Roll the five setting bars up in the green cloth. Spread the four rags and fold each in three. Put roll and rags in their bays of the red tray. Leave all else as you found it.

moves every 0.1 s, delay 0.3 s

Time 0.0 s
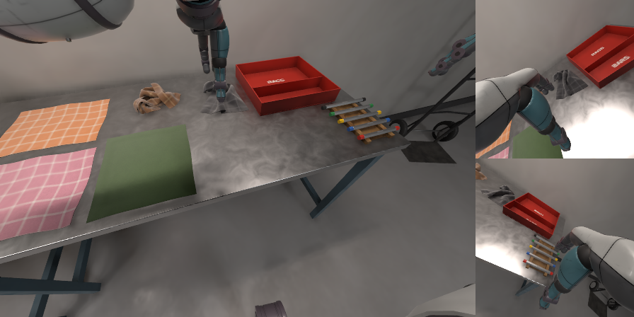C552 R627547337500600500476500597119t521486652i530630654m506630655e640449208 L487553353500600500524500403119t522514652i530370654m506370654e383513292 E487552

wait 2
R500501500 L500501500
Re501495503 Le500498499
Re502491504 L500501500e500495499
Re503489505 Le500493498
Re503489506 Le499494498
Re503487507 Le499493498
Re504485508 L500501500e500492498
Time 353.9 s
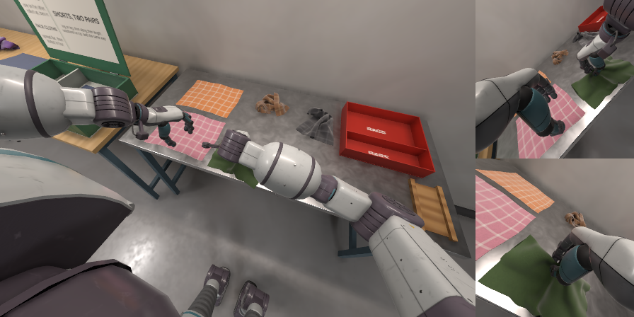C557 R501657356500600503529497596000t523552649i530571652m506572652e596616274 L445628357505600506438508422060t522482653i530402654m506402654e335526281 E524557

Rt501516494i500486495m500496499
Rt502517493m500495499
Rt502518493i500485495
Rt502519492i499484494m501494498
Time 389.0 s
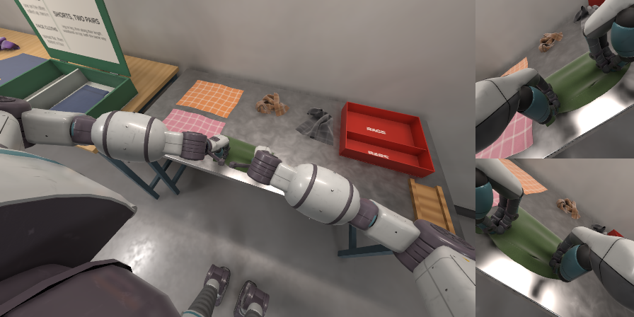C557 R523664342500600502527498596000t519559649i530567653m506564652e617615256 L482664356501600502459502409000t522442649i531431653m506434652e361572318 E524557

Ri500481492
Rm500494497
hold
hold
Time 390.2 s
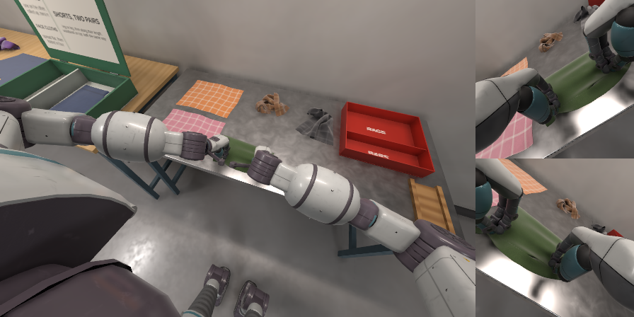C557 R523664342500600502527498596000t520559649i532566654m506564652e617615256 L482664356501600502459502409000t522442649i531432653m506434652e361572318 E524557

hold
hold
hold
hold
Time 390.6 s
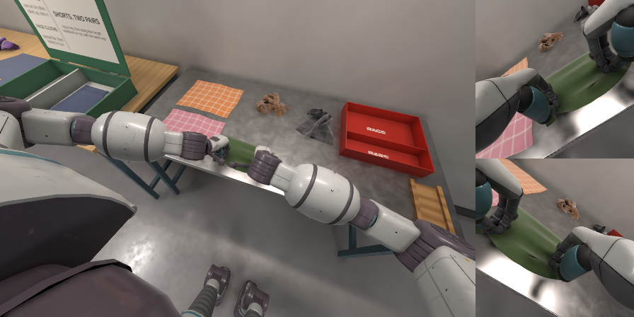C557 R523664342500600502527498596000t520559649i532566654m506564652e617615256 L482664356501600502459502409000t522442649i531432653m506434652e361572318 E524557

hold
hold
hold
hold
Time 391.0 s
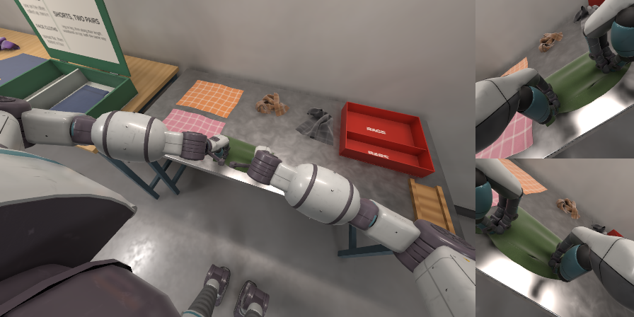C557 R523664342500600502527498596000t520559649i532566654m506564652e617615256 L482664356501600502459502409000t521442649i531432653m506434652e361572318 E524557

hold
hold
hold
hold
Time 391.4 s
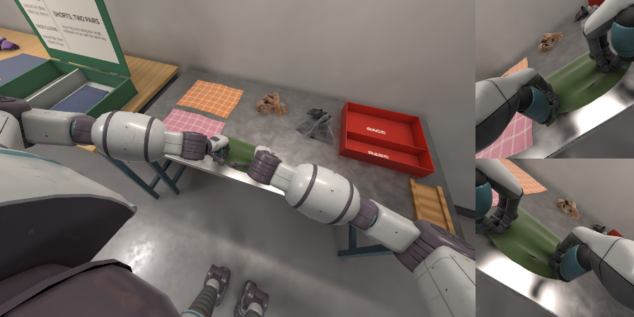C557 R523664342500600502527498596000t520559649i532566654m506564652e617615256 L482664356501600502459502409000t521442649i531432653m506434652e361572318 E524557

hold
hold
hold
hold
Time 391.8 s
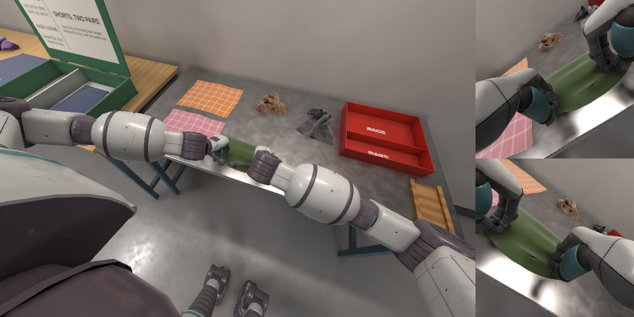C557 R523664342500600502527498596000t520559649i532566654m506564652e617615256 L482664356501600502459502409000t521442649i531432653m506434652e361572318 E524557

hold
hold
hold
hold
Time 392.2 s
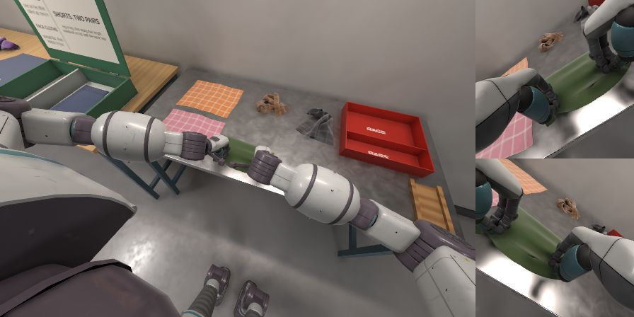C557 R523664342500600502527498596000t520559649i532566654m506564652e617615256 L482664356501600502459502409000t521442649i531432653m506434652e361572318 E524557

hold
hold
hold
hold
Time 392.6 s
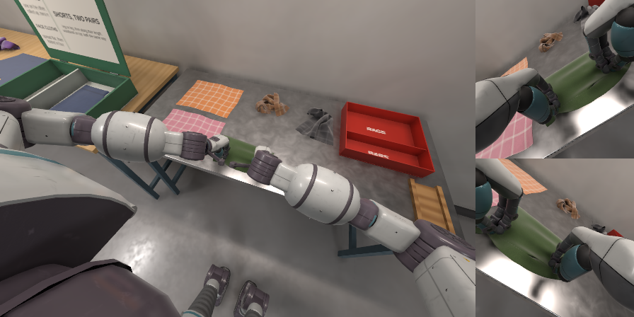C557 R523664342500600502527498596000t520559649i532566654m506564652e617615256 L482664356501600502459502409000t521442649i531432653m506434652e361572318 E524557

hold
hold
hold
hold
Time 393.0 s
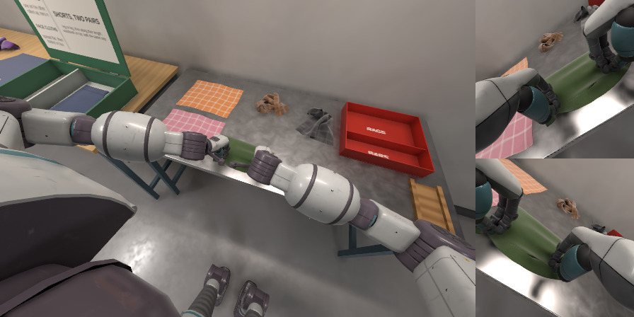C557 R523664342500600502527498596000t520559649i532566654m506564652e617615256 L482664356501600502459502409000t521442649i531432653m506434652e361572318 E524557

hold
hold
hold
hold
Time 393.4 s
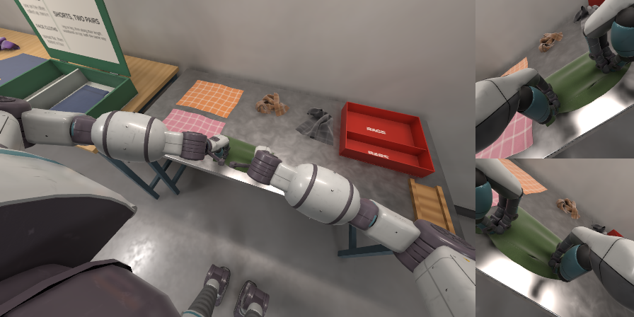C557 R523664342500600502527498596000t520559649i532566654m506564652e617615256 L482664356501600502459502409000t521442649i531432653m506434652e361572318 E524557

hold
R501499502 L500499501
R501495504 L501494503
R502489506 L502489506
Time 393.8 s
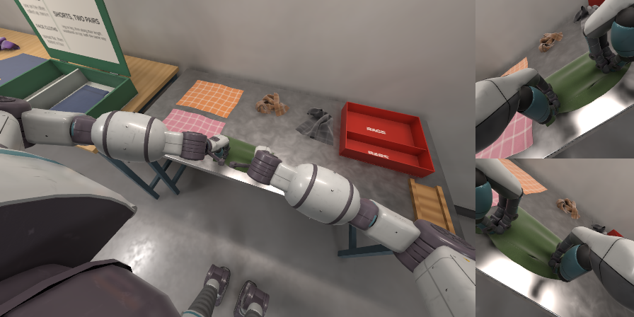C557 R523664342500600502527498596000t520559649i532566654m506564652e617615256 L482664356501600502459502409000t521442649i531432653m506434652e361572318 E524557

R502485507t505519491 L503486507
R503484507 L503485507
R503486506e502492508 L503486507
R502488505 L502488506
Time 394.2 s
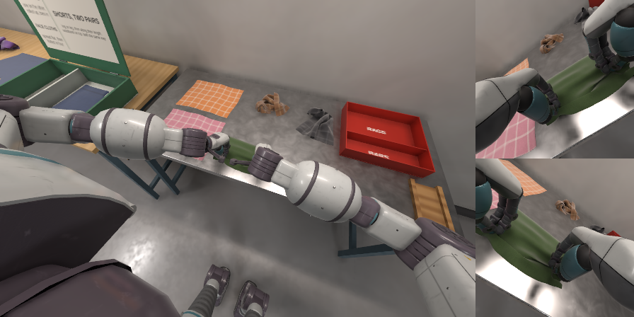C557 R524661343500600502527498596000t520559649i532566654m506564652e617615257 L483661357501600502459502409000t521442649i531432653m506434652e361571318 E524557

R502491504 L501492504
Rt505519491 L500495502
R500499501
L500500500
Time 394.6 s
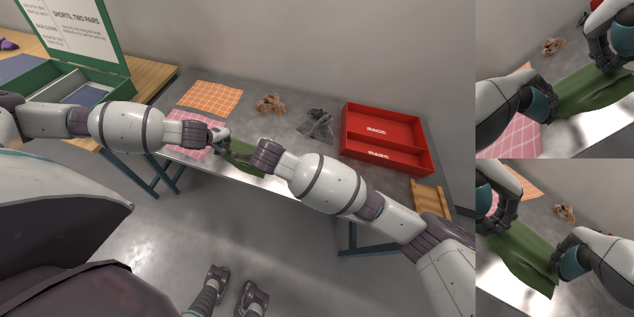C557 R525655345501600502527498596000t520560649i532566654m506564652e618612260 L484656359501600501459502409000t521442649i531432653m506434652e361569319 E524557

Rm501494497
hold
hold
Rt504514493i498485493m500496498
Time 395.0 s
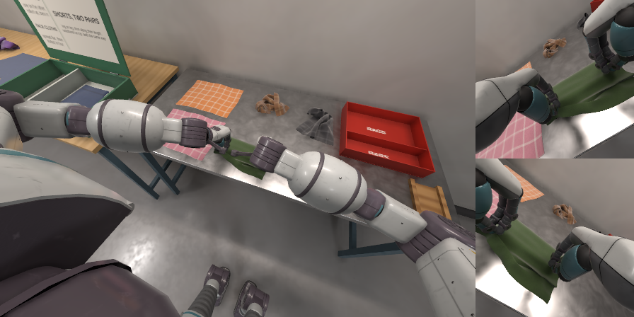C557 R525654346500600502527498596000t520560649i532566654m506564652e618611260 L484654360501600501459502409000t521442649i531432653m506434652e361569319 E524557

Rt503507497i498490496m500498500
Rt501500499i498495498m499501501
Rt500493501i499500500m499503501
Rt500491502i500502501m499505502
Rt500492502
Rm500502501
Rt501504499i499496499m501498499
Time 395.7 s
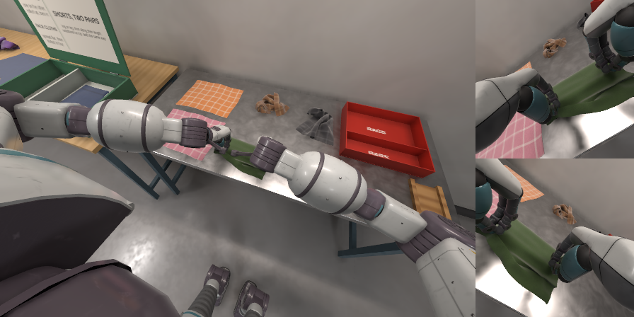C557 R525654346500600502527498596000t520558649i531567654m505564653e618611260 L484654360501600501459502409000t521442649i531432653m506434652e361569319 E524557

Rt501494502i499499500m500498500
Rt501497502i499498500m500496500
Ri500499501
Rt500501501i500498500
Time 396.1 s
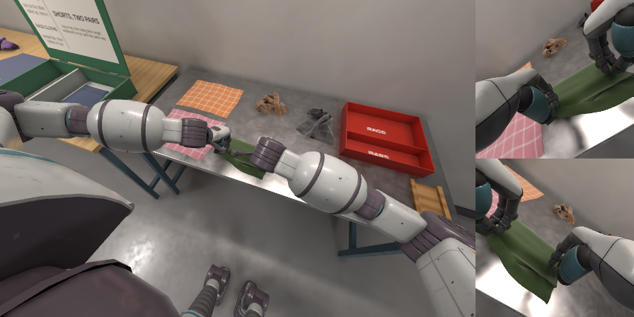C557 R525654346500600502527498596000t520550651i531568655m505569655e618611260 L484654360501600501459502409000t521442649i531432653m506434652e361569319 E524557

Rt500502500m501499500
Rt500503500
Rt501504501i499499500
R500500499500501500500t501498501i499505500m500505500
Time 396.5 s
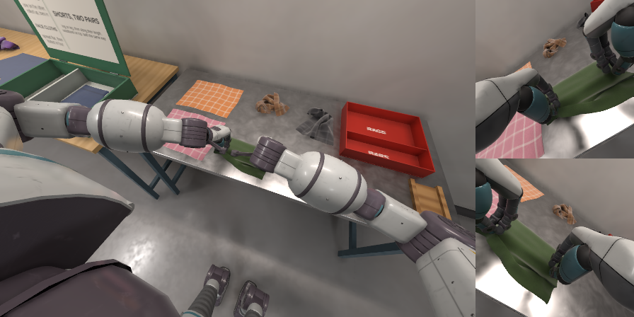C557 R525654346500600502527498596000t521547653i531566655m505565655e618611260 L484654360501600501459502409000t521442649i531432653m506434652e361569319 E524557

Rt501493500i500511501m500509500
R500501498t500490500i500509500m500512500
R499501497500501500500t500488500i500511500m500512500
R499501496t500488500i500510499m500512500
